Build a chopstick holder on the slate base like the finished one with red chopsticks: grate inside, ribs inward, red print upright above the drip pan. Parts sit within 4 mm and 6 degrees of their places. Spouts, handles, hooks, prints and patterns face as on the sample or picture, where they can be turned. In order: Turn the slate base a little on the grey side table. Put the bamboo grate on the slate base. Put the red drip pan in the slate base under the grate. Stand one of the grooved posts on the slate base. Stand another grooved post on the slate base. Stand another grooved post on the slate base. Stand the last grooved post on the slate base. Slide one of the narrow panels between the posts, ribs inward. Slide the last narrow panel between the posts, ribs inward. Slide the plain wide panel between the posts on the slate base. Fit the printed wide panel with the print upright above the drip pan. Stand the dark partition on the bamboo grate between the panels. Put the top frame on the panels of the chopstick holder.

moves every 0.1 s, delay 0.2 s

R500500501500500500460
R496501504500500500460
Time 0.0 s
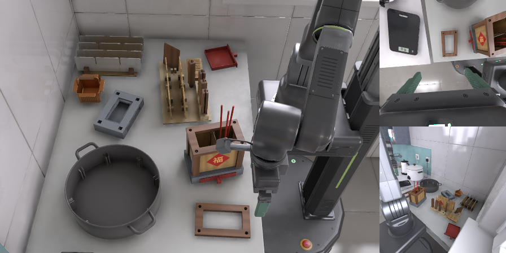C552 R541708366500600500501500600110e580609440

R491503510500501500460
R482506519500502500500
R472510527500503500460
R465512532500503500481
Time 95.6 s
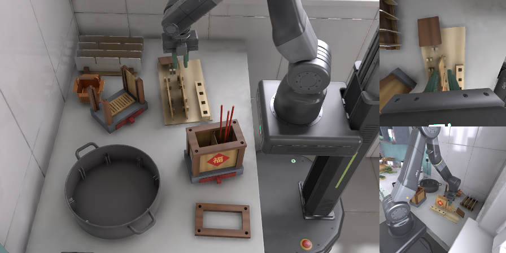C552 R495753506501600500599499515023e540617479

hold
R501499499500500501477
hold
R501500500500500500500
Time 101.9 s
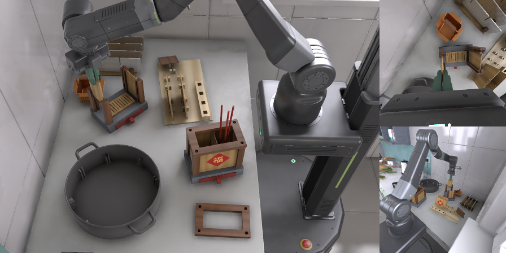C552 R434729463500600500572500569002e518631459

R501527500
R501519500
R502511500
R502506500
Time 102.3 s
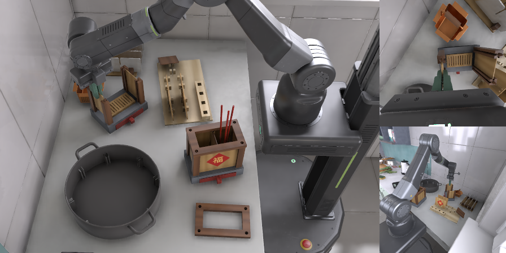C552 R434743463500600500573500569002e513636458

R501503500
hold
hold
R501499500500500500513
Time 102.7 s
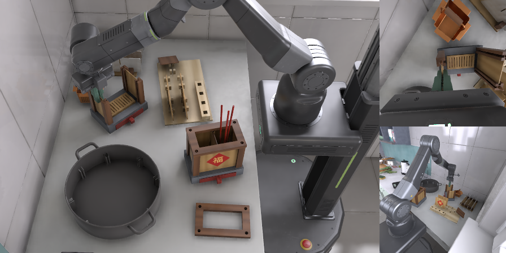C552 R434747463500600500573500569002e511637458

hold
hold
hold
hold
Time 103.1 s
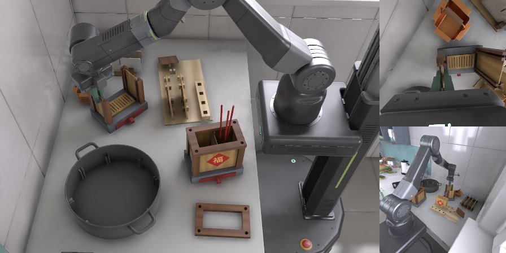C552 R434747463500600500572500569016e511637458

hold
R501491501
R503482501500500500508
R511472502500503500500
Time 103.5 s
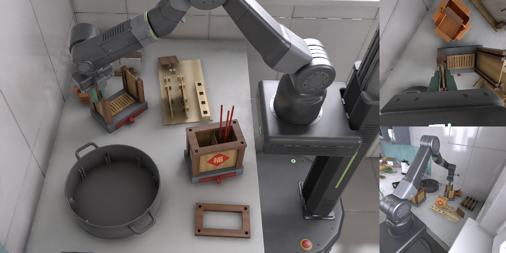C552 R434747463500600500572500569015e511637458

R521468503500507500500
R535477506500511500500
R547491509499514500500
R552498509499516500500
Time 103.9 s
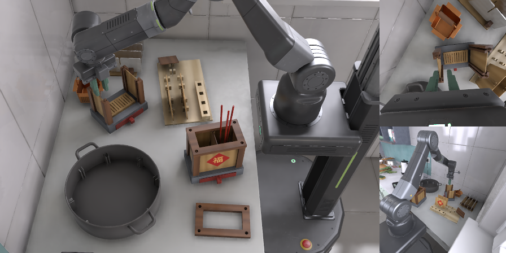C552 R438736464500600500576500565023e519630459

R552499509500517500500
R552500509500517499500
R552500509500516499500
R551501509500516500500
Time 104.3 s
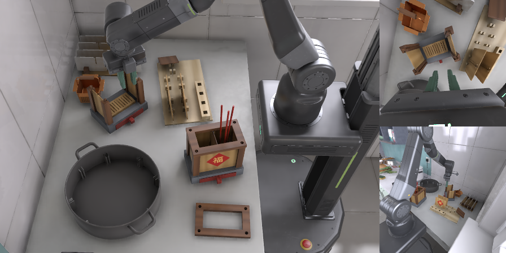C552 R460734468499600500589501545023e534619461

R549504508500515500500
R538515506500512499500
R524525504500508499500
R512523502
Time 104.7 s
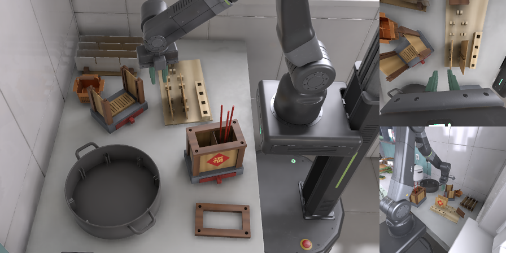C552 R482735473499600499598501522023e549612464

R504515501
R501507500
hold
R501500500
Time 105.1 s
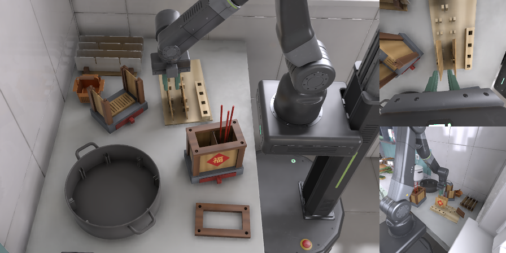C552 R489744474500600499599500515023e546613464

hold
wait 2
R498506500
R496513500
R498517501
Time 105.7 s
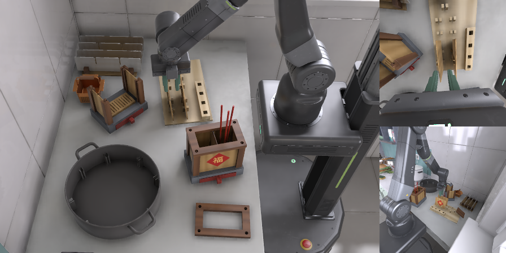C552 R489745474500600499599500515023e545614464

R502517501
R503511500
R503505500
hold
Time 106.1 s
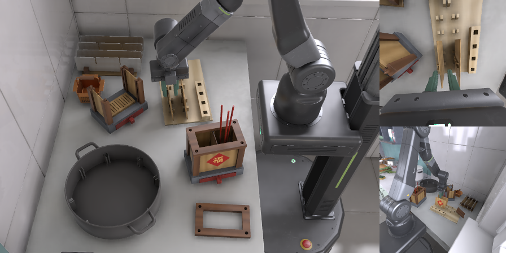C552 R488752474501600499599500515023e539617463

R501500500
R500500500500500501477
hold
hold
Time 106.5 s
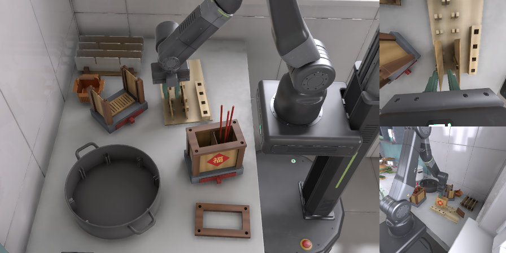C552 R489753474500600499599500515023e538617463

hold
hold
hold
R501499500
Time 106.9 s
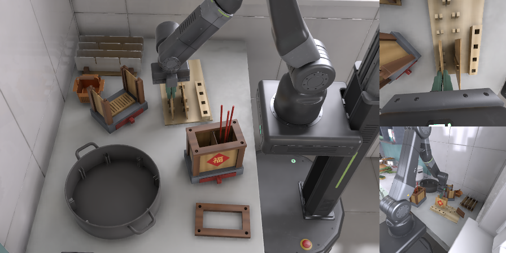C552 R488754474500600499599500515002e538617463

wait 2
R501492500
R501482500
R501468500
R499456501500498500500
R495450502500492500500
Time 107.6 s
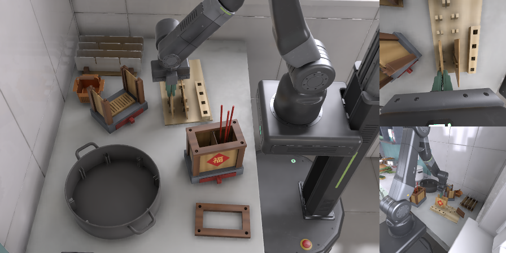C552 R488750474500600499599500515002e541615463

R491451503500486499500
R485457504501479499500
R481464505500474500500
R479473505500471500500
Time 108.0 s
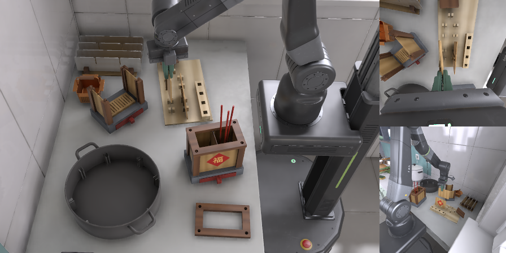C552 R486729475500600499596500527002e555610465

R479480506500470500500
R479485506500470500500
R479488506500470500500
R479491505500470500500
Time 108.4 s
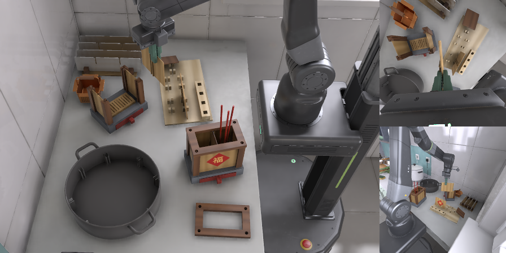C552 R477716477500600500576500565002e555610466

R479493505500470500500
R479495506500469501500
R479497506500469501500
R479497506500470500500
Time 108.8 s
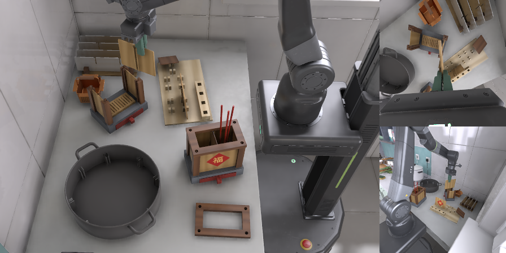C552 R467712479501600500539500592002e549612467

R479498505500470500500
R479499505500470500500
R479499506500469501500
R479500506500469501500
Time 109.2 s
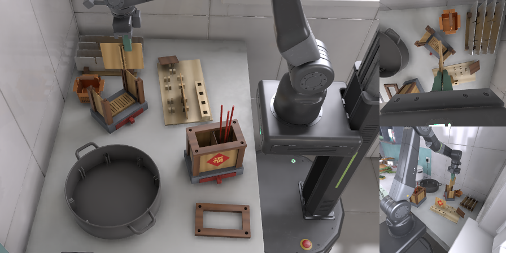C552 R457711482501600500492500600002e541616467

R480502505500470500500
R482511505501474500500
R485518504500478501500
R492517502500487501500
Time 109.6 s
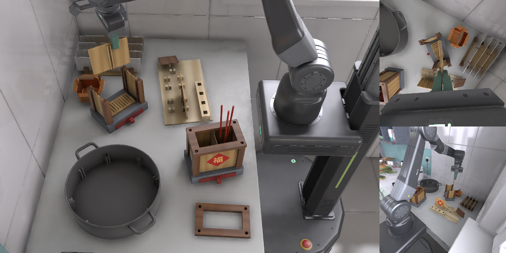C552 R447712484501600500448501585002e532620468

R498512501
R501506500
R501502500500500500500
hold
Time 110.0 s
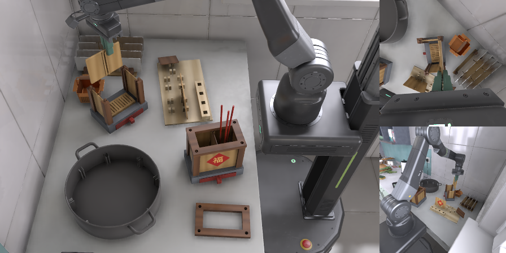C552 R443719485500600500431500573002e527624468

hold
hold
R501500500
R501502499500499500500
R501504499
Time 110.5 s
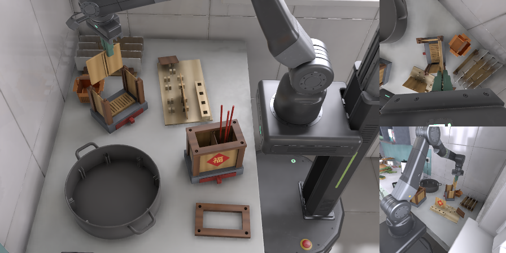C552 R443720485500600500431500573002e526624468

R501504499
R501505499
R502505500
R502504500
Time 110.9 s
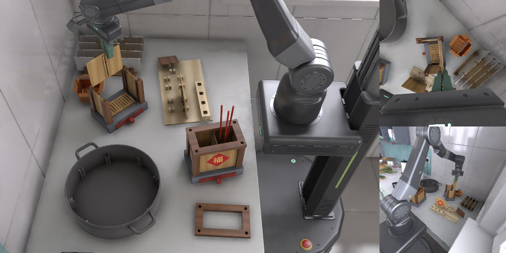C552 R443722485500600500430500572002e526625468

R501501500
hold
hold
hold
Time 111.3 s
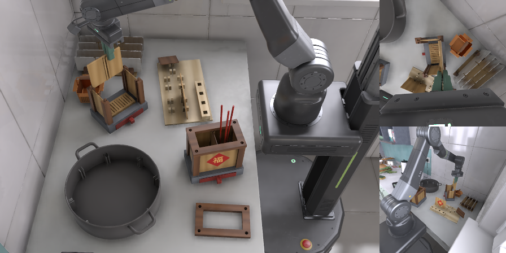C552 R443723485500600501431500572002e525625468

R501506500
R501514500
R501523500
R501529499
R502534499
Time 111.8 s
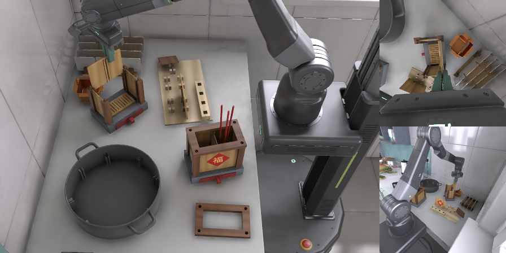C552 R443726485501600501431500572002e524626468

R502533500
R502526500499501500500
R501518499
R501512499500500500500
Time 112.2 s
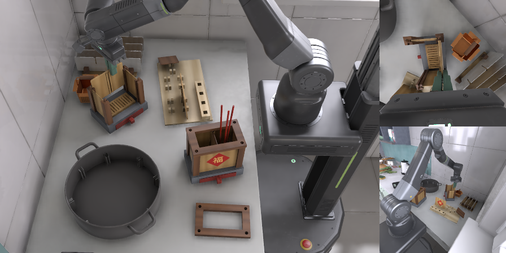C552 R443741485500600501431500572002e518630468

R501507499
R502502500
R502500500
hold
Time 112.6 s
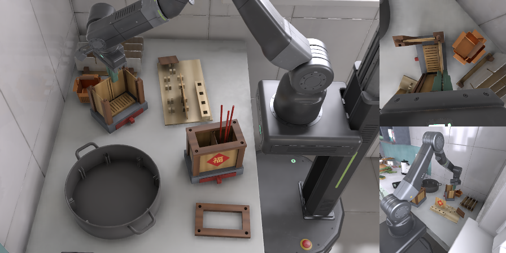C552 R443747485500600501431500572002e515633468

hold
R501500500500500500513
R501499500
hold
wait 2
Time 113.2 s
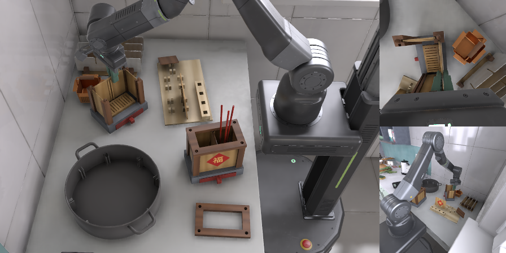C552 R443747485500600501431500572015e515633468

hold
R501491500
R503482500500499500508
R511472500500495500500
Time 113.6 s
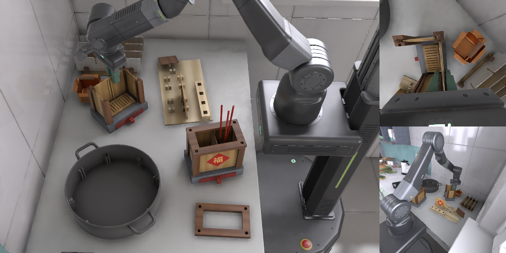C552 R443747485500600501431500572015e515633468

R521468500500490500500
R536477500500483500500
R548491500500477500500
R552498500500475499500
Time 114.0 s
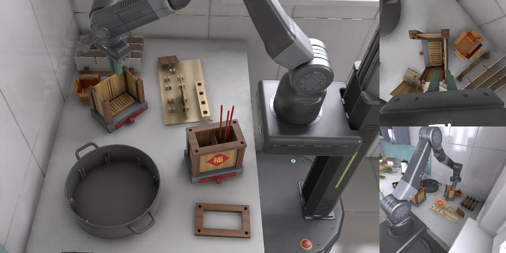C552 R447736485500600501425500567023e523626468

R552499500500475499500
R552500500499474500500
R553500500499474500500
R553501500500475500500
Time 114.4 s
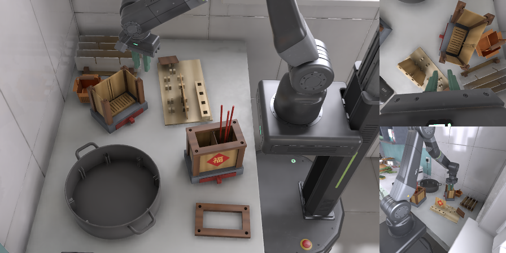C552 R469734485500600501406500535023e539616468

R550504500500476500500
R539515500500481499500
R525524500500488499500
R512522500500494499500
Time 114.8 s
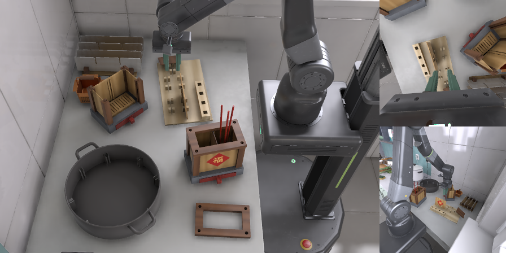C552 R492735486499600500400499497023e555610469

R504515500500498500500
R501508500
R500503500
hold
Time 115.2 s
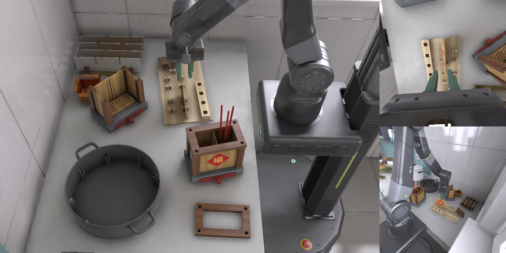C552 R499744486500600500401500485023e551611469

hold
hold
R499506500
R497513500
R499517500
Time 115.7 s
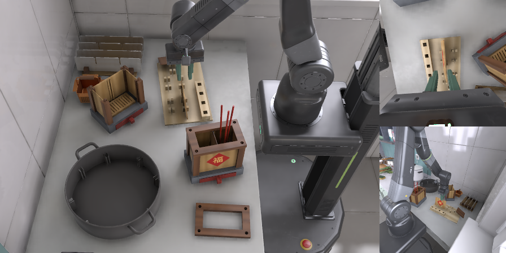C552 R499745486500600500401500485023e550611469

R502517500
R503512500
R502505501
hold
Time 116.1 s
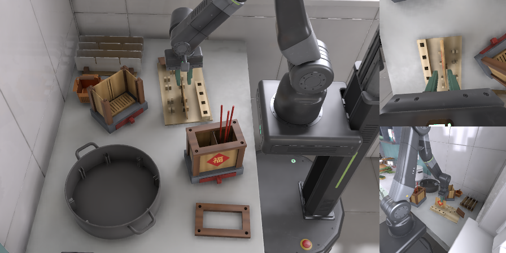C552 R498752486500600500401500485023e544614469

R501500500
R501500499500500500477
hold
hold
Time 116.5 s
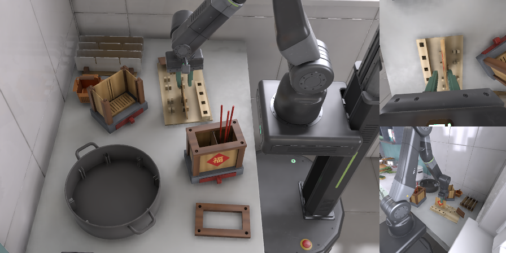C552 R499753486500600500401500485023e542615469

hold
hold
hold
hold
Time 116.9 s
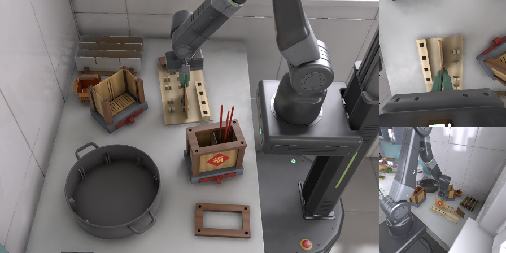C552 R499753486500600500401500485002e542615469

hold
R501492500
R501483500
R499469500500501500500
R496458499500503500500
R488455496500508500500
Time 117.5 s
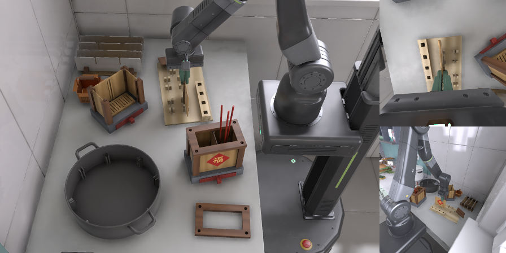C552 R499748486500600500401500485002e546613469

R477459492500515500500
R466467489500521500500
R459475487500525500500
R456480486500528500500
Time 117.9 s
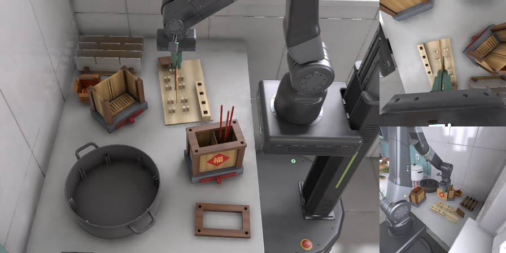C552 R491729484500600500400500503002e558609468

R456481486500529500500
R456482486500529500500
R456483486500528501500
R462489488499524501500
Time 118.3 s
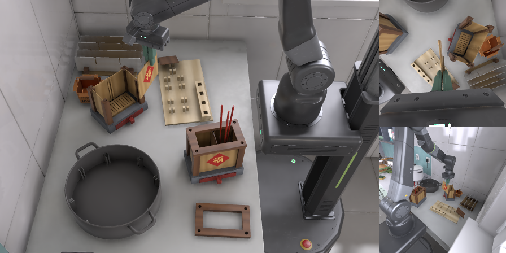C552 R471720477500600500410500544002e550612466

R470497490499520501500
R484504494500512500500
R496508498
R501506500
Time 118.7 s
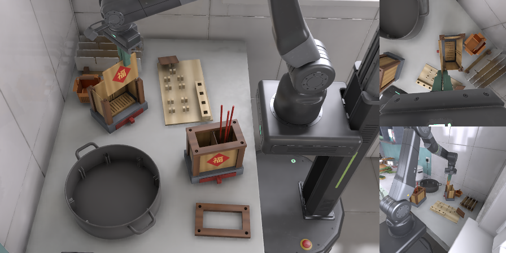C552 R456717472500600500430500572002e539616464

hold
R501500501
hold
hold
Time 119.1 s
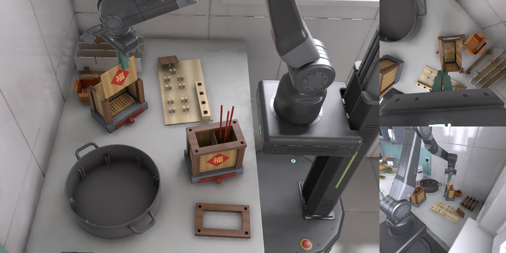C552 R455719472500600500431500572002e537618463

hold
R501501500500500501500
R501503500499500501500
R502504501
R502505501
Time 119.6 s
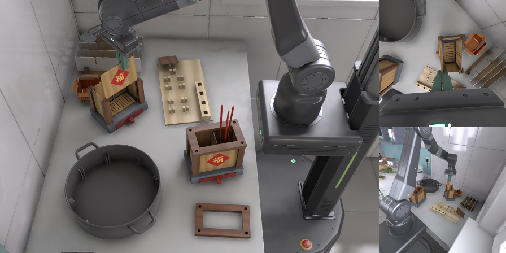C552 R455720472500600500431500572002e537618463

R501505500
R501504500
R501503500
hold
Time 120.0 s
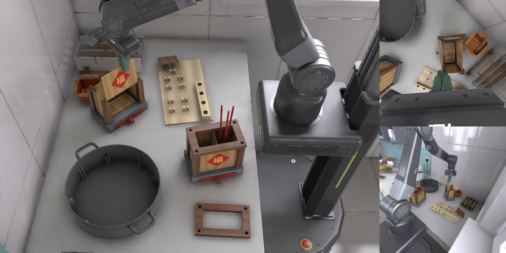C552 R455722472500600499431500572002e536618464

hold
hold
R501505500
R501513500
R501523500
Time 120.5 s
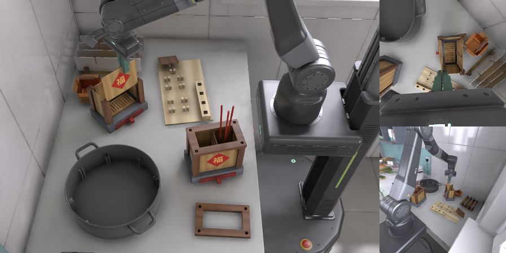C552 R455723472499600499431500572002e536618463

R501531500
R501535500
R501533500
R501526500
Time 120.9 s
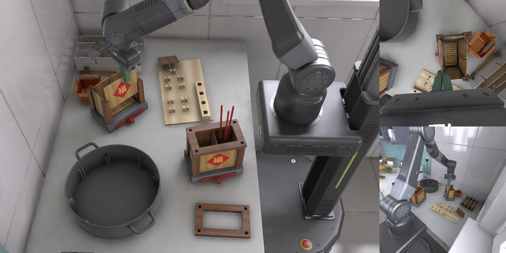C552 R455735472500600499431500572002e531621463

R501518500
R501511500
R501507500
hold
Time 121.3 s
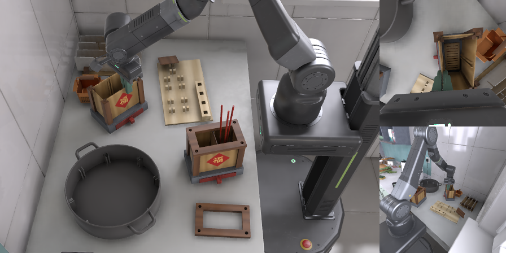C552 R455746472500600499431500572002e525625462

hold
R501500500500500501513
hold
hold
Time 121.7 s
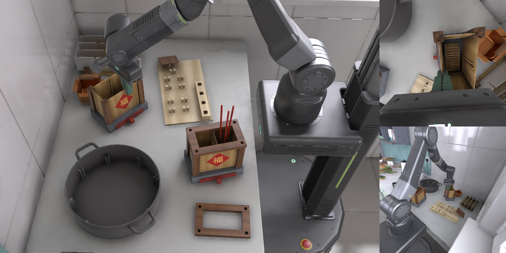C552 R455747472500600499431500572002e524626462

hold
hold
R501498500
hold
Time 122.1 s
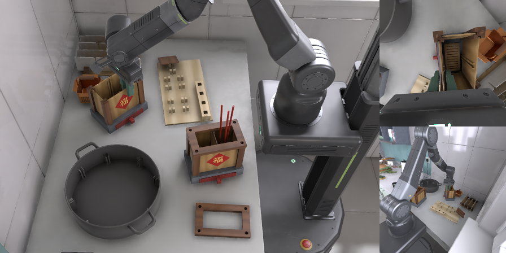C552 R455747472499600499431500572015e524626462

hold
hold
R501492500
R502483501500500500503
R505473508503503502500
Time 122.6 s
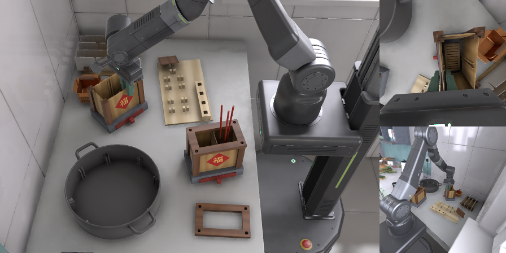C552 R455747472499600499431500572015e524626462

R511468517506506505500
R519477530512510509500
R526490541517514512500
R528497545519515512500
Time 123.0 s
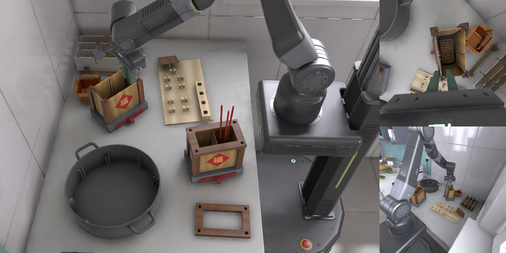C552 R458735477493600506436491577018e532620463

R529498546520515511500
R530501546521515510500
R531505545522515509500
R529513541521514508500
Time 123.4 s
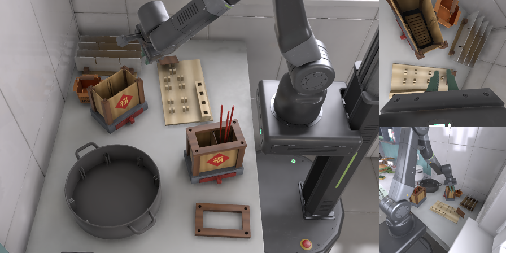C552 R470733498481591537459458581018e543614466

R526522537518513506500
R521532529515510504500
R515539521511507503500
R509538512506504502500
